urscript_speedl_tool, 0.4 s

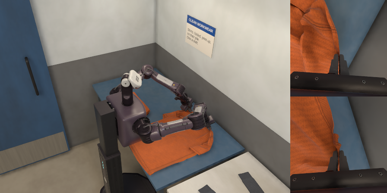R 480 1344 1438, 42 88 23, 89 -45 10, 4. L 364 1345 1657, 42 88 23, 62 -46 64, 2. Base. Camera 2237, -1 58 81, 100 1 0

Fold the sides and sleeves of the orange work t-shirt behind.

speedl(in_tool([0.004, 0.035, 0.096, -0.22, 0.07, -0.04]), a=5) # right
rq_move(255) # right
speedl(in_tool([-0.012, 0.036, 0.100, -0.20, -0.06, -0.07]), a=5) # left
rq_move(243) # left
set_base([0.000, 0.000, 0.000])
